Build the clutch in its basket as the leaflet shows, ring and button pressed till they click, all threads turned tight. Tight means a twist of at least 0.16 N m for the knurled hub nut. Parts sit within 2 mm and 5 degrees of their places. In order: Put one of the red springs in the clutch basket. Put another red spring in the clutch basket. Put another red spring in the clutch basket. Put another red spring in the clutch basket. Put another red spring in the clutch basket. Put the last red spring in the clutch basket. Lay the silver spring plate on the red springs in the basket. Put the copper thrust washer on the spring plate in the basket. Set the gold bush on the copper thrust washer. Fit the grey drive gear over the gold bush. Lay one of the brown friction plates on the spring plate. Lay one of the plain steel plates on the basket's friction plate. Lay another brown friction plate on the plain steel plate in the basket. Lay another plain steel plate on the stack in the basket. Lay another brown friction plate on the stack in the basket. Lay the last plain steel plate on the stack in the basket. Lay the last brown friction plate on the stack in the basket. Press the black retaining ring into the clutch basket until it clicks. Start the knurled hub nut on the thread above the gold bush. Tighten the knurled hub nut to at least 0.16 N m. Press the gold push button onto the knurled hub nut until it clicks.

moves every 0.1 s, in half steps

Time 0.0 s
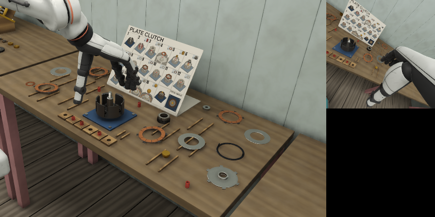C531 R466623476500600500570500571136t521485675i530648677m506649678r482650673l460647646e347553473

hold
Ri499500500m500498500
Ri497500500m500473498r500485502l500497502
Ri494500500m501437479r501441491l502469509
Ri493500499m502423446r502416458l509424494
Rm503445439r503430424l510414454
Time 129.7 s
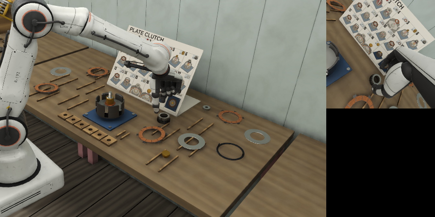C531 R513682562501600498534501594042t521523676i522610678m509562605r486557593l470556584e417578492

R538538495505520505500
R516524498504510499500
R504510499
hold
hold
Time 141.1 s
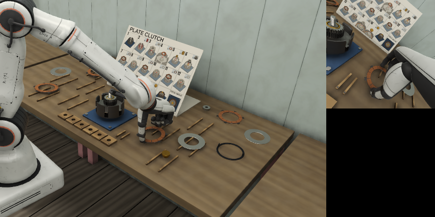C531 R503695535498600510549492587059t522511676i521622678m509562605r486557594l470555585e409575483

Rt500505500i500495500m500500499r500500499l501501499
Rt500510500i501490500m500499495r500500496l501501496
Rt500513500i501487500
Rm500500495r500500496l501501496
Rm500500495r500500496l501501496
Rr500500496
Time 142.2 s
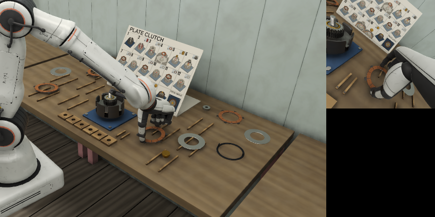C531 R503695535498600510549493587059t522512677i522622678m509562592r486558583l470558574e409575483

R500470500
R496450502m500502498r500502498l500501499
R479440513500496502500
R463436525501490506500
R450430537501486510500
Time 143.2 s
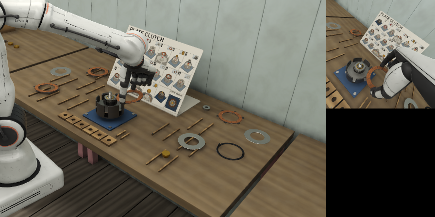C531 R477663552483598508529497596059t521512677i522621678m509564589r486560580l469560572e391573480

R417486561500478518500
R423502558500480516500
R439512546500484514500
R454512532502488512500
R476508515
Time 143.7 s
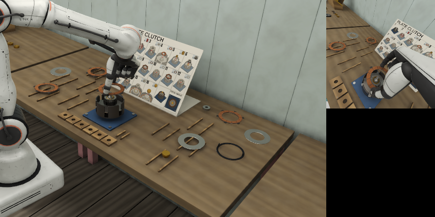C531 R460664564471596504515501599059t521512677i522621678m509564589r486560580l469560572e393573481

R493504505
hold
hold
hold
R500514498501500504500
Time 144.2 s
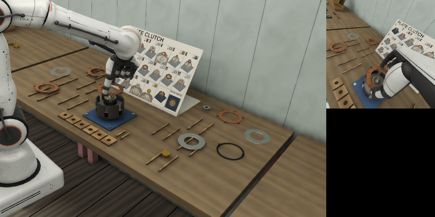C531 R460665565470595505515500599059t521512677i522621678m509564589r486560580l469560572e393573481

R499530496501500506500
R500540498501500506500
R500542498
R500534498
R500520498
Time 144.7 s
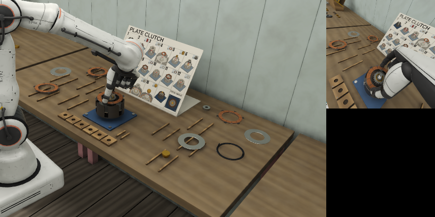C531 R460675565467594505515500599059t521512677i522621678m509564589r486560580l469560572e398573484

R500512498
R500510498
hold
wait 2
R498500500r499501500
Rt500508500i500492500m500499504r500500502l501499502
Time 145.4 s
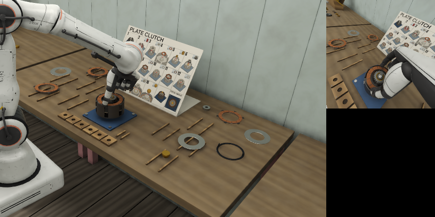C531 R460677565467594505515500599059t521512677i522621678m509564589r486560580l469560572e399573484

Rt501500500i499500500m500497510r500498509l501498504
Rt500495500i500505500m500500511r500498507l501497510
R500496498t500494500i500506500m500498511r500498510l501497508
R500490498t500493500i500506500m500500508r500499507
R500480498r500498504l500500503
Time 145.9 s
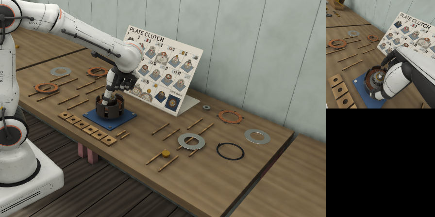C531 R460676565467594505515500599066t521506677i521627678m509561604r486557592l470556582e399573484

R504474498t500503500i500498500r500500502l500500502
R532482484500502500500i500496500
R565492469500506502500
R593498458501508506500t500499500i500501500
R604500450501508506500t500504500i500497500m500500498r500500499l501500499
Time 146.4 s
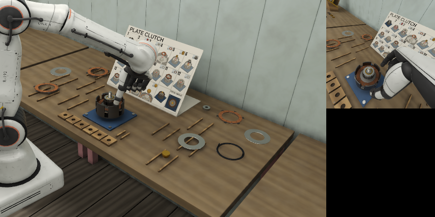C531 R475672558465593507519500598064t521508677i521625678m509562606r486557594l470556584e405574486

R610504447501510504500t500501500i500499500m500500499r499500500l501500500
R608506448501510504500
R610510447499510504500t500507500i500493500m500500498r500501498l500500498
R608516448498510502500t500501500i500499500m500500501r501500500l500500501
R608520448500510502500t500506500i500494500m500500499r500500499l500500499
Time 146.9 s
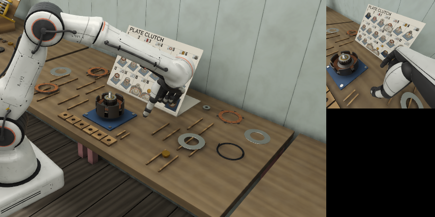C531 R505675544462592511528500596056t521514677i521619678m509562604r486557593l470556584e427581487

R604524450500510502500t500497500i500503500m500500502r500500501l500500502
R604528450500510502500
R602530450500510502500r500500501
R599530453502510502500
R591528456502508500500
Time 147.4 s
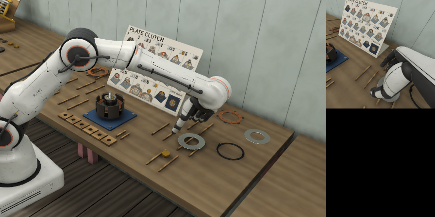C531 R533682531459590516537500593059t521512677i521621678m509562606r486557594l469556585e451596483

R570526467500506500500
R550522477500506500500
R525512489
R505504495
hold
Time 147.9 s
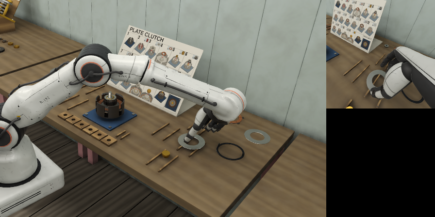C531 R543687526459589517539500592059t521512677i521621678m509562606r486557594l469556585e460606481

hold
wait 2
R498498500
R498500500
R498516502
R499530504
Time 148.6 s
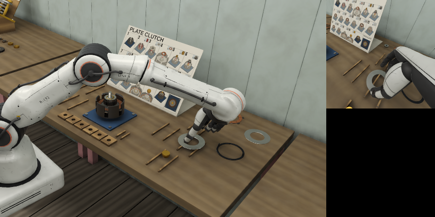C531 R543687526459590517540500592059t521512677i521621678m509562606r486557594l469556585e460606481

R499532504
R498522502
R498514500
R498508498
hold
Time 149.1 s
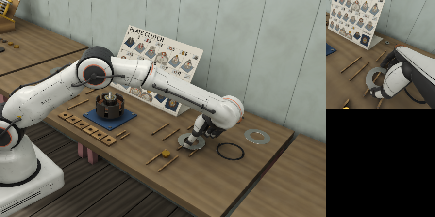C531 R543695527459590517539500592059t521512677i521621678m509562606r486557594l469556585e462608481

hold
Rt500502500i500498500
Rt500508500i500493500
Rt500512500i500489500
Ri500489500
Rt499503500i500489500
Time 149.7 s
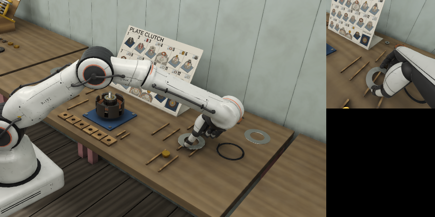C531 R543694527459590517539500592048t522518677i521614678m509562606r486557594l469556585e462608481

Ri500497499m500500499r500500499l501500499
Rt500508499i501493499m500500495r500500496l501500496
Rt500512499i501490499
Rm500500495r500500496l501501496
Rm500500496r500500496l501501496
Rm500500496r500500496
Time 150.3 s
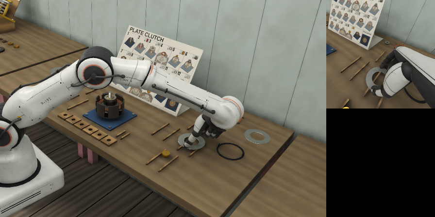C531 R543694527459590517540500592048t522518677i521613678m509562599r486557588l470557580e462608481

Rm500500496r500501496l500501497
Rm500500496r500501496l500501497
Rm500500496r500501496l500501497
R498496500m500500496r499501496l500501497
R498490500m500501496l500501497
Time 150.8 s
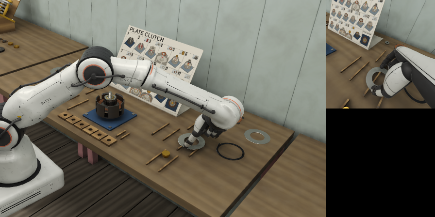C531 R543694527459590517540500592048t521518677i521613678m509562593r486558582l469558575e462608481

R496476501
R492462503m500502498r500502499
R466460515500498498500
R433464531500494498500
R407462542498490498500r499502499
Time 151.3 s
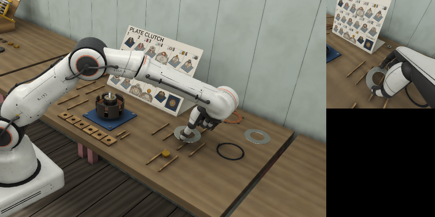C531 R536687530460590517538500593049t521518677i521613678m509564589r486560580l469559573e455600483

R395460548498490498500
R390458551500490498500
R392460550500490500500
R392460550500490500500
R390460551500488500500
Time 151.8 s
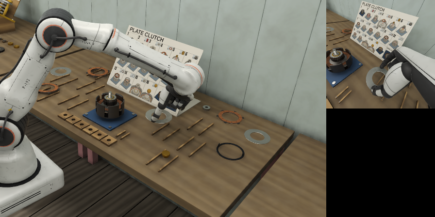C531 R507677544461591512530500596049t521518677i521613678m509564589r485561580l469559572e432583487

R391460548500488500500
R392460550500490502500
R390458551500490502500
R390458551500490500500
R395462548500490500500
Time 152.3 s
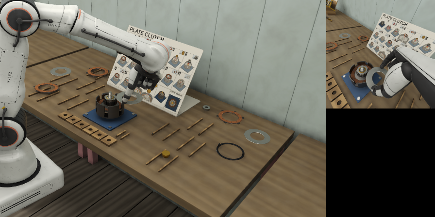C531 R477667557462592508520500598049t521518677i521613678m509564589r485561580l469559572e408575486

R401466545500490502500
R424486534500492502500
R452506520
R477512511502498502500
hold
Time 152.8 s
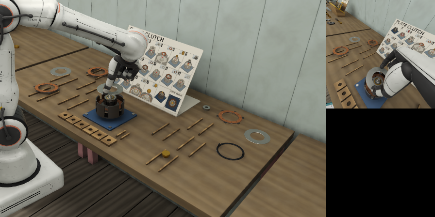C531 R460665565462592505515501599049t521518677i521613678m509564589r485561580l469559572e398573484

hold
hold
hold
R498514498500500498500
R496530499
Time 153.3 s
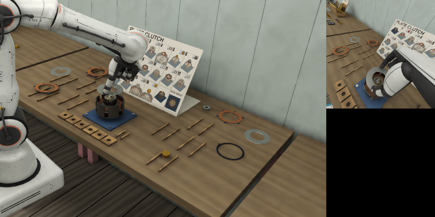C531 R460666565462592505514500599049t521518677i521613678m509564589r485561580l469559572e398573484

R496540499502500498500
R500540500502500498500
R500534498
R500522498
R500510498
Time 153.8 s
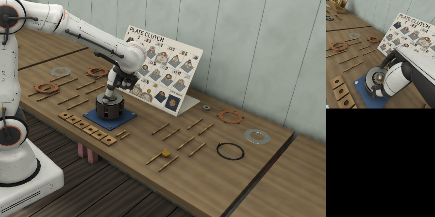C531 R460676565463593506514500599049t521518677i521613678m509564589r485561580l469559572e401574485

R500506500
hold
hold
R500498498
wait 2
R500500498t501508499i501493499m500499503r500499502l501499502
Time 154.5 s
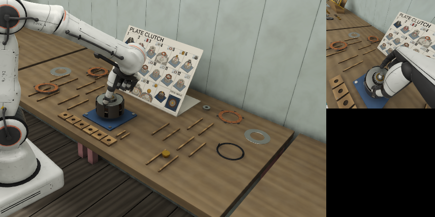C531 R460677565463593506514500599049t521518677i521613678m509564589r485561580l469559573e401574485

Rt500501500i500501500m500497510r500497509l501499505
Rt500497500i500505500m500499509r500498507l502496508
R500496500t501496500i500506500m500498511r500498510l501498509
R500494500t501495500i500507500m500500508r500499507
R498490500i500507500r500498504
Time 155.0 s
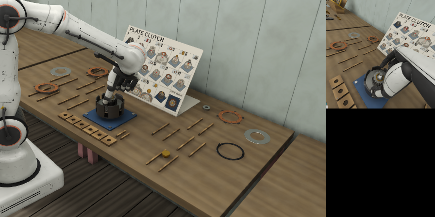C531 R460676565463593506514500599054t522515677i521619678m509561604r486557593l470556583e401574485

R498482498i500502500r500500502l500500502
R496474502t500497500i500502500
R483474524499500496500t500492500i500507500
R464480553499500494500t500491500i500508500
R448496579499500492500
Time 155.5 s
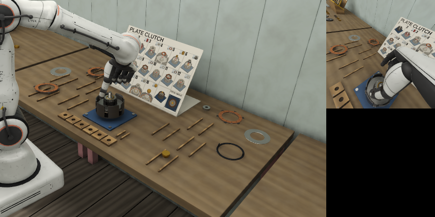C531 R455671573466594505514500599068t522506677i521627678m509562605r486557594l469556585e397573484

R438512595499500490500
R434520601499500490500i500501500
R437520607501502490500
R446520612503502490500
R454518613503502490500
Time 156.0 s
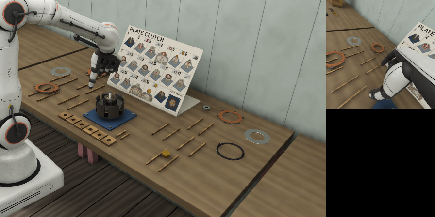C531 R440676602475597501514502599070t522504677i521629678m509562605r486557594l469556585e399574490

R460518614503502492500
R468516615505500491500
R475516620505500491500
R479516618503502492500
R483514619503502492500
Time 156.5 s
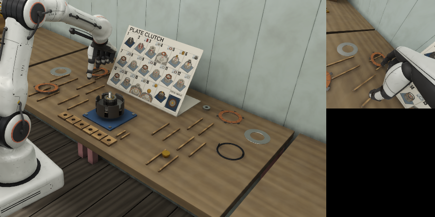C531 R433681634482598500514503599070t522504677i521629678m509562605r486557594l469556585e405580511

R485514621505500491500
R487514617505500491500
R488514608503502494500
R491512586503502494500
R494512561
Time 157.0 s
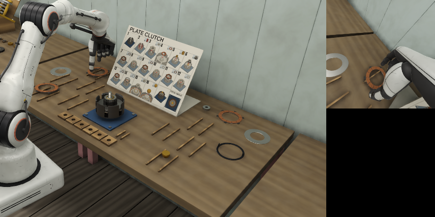C531 R430685661487599499514503599070t522504677i521629678m509562605r486557594l469556585e409593533

R498508531
hold
hold
hold
hold
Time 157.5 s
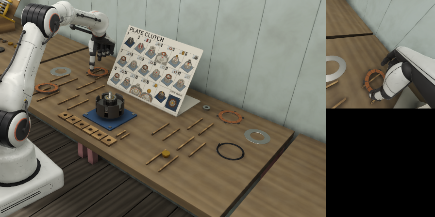C531 R430687665488599501514501599070t522504677i521629678m509562605r486557594l469556585e409595536

hold
R500498498
hold
hold
R502498498
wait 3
R503514494
R505530491
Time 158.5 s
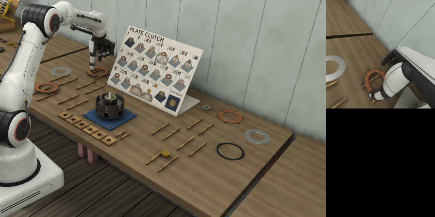C531 R431688665488599501515501599070t522504677i521629678m509562605r486557594l469556585e409595536

R503534492
R501522496
R500512498
R500506498502500498500
R500502498
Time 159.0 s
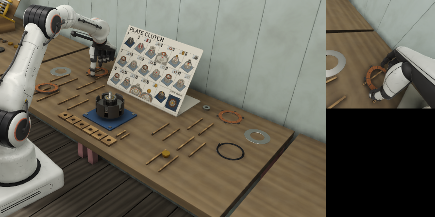C531 R431694665488599501515501599070t522504677i521629678m509562605r486557594l469556585e409596537

Rt499500500
hold
Rt499502500i500498500
Rt500508500i500493500
Rt500511500i500489500
Rt500511500i500489500
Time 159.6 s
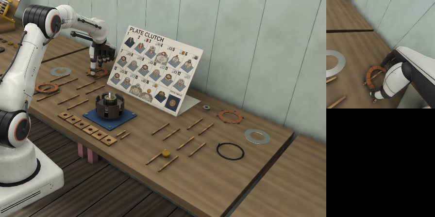C531 R431694665489599501515500599060t522510677i521622678m509562605r486557594l469556585e409596537

Rt499511500i500489500
Rt499501500i500498500
Rt500506500i501493500m500500497r500500497l501500498
Rt500511500i501489500m500499495r500500496l501501496
Rt500512500i501488500r500500496
Rm500500495r500500496l501501496
Rm500500495r500500496l501501497
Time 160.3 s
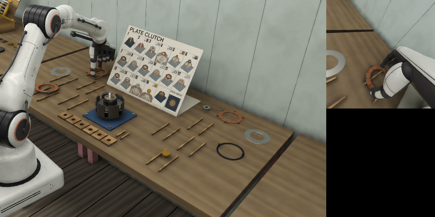C531 R431694665489599502515500599059t522510677i522621678m509561600r486557589l470557581e409596537

Rr500501496l501501497
Rm500500496r500501496l500501497
R499500496m500500496r500501496l500501497
R499496496
R499490496m500501496r500501496l500501497
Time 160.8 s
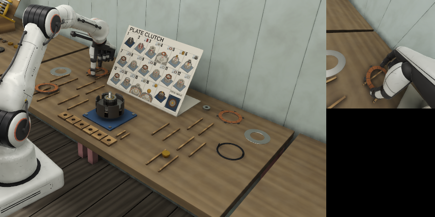C531 R431694665489599502515500599059t522511677i522621678m509561593r486558583l470558576e409596537

R500468498
R501446496
R505430479500500502500m500502498r499502498l500500498
R513424458
R523428426501500504500
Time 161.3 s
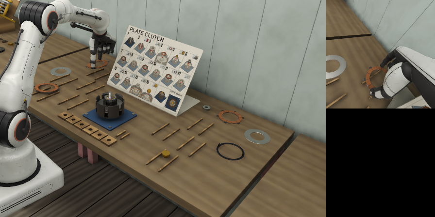C531 R432682662488599502515500599060t522511677i522621678m509564589r486560580l469559573e408591531

R532438401499500506500
R534444389499500506500
R535446384499500506500
R534452385499498508500
R535458383497498508500
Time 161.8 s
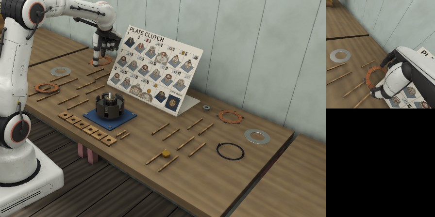C531 R440665632483598504515498599061t522511677i522621678m509564589r485560579l469559572e405578507

R537466378497498508500
R538472376497498508500
R538484376497500506500
R538494376497500506500
R538504374497498508500
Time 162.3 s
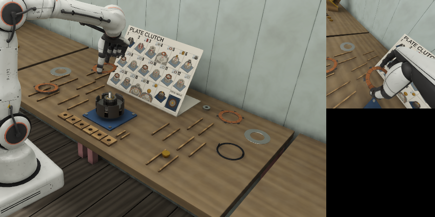C531 R450660599477597506516498599061t522511677i522621678m509564589r485560579l469559572e398574488

R538510376495498509500
R537514378495498509500
R534514387497498506500
R528514408497498504500
R522514435495498505500
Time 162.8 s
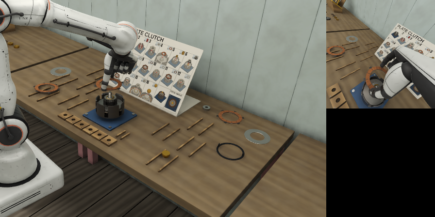C531 R458662571472596507515498599061t522511677i522621678m509564589r485560579l469559572e392573481

R512512466
R505506489
R500502498
hold
hold
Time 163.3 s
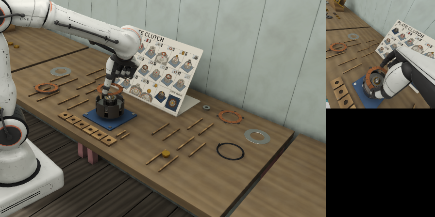C531 R460664565470595504514500599061t522511677i522621678m509564589r485560579l469559572e393573481

hold
R500514500500500502500
R502530500
R502542500500500502500
R500542500
